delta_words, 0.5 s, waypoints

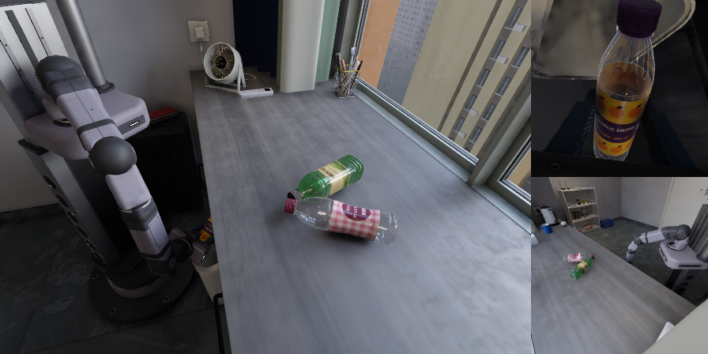R -196 790 644, 28 52 81, -83 -29 47, 52. Camera 1219, 1 64 77, 100 -1 0

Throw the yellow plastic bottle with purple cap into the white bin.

R right 30 down 17 away 13 tipaway 1 cw 1 tipright 1 close 9
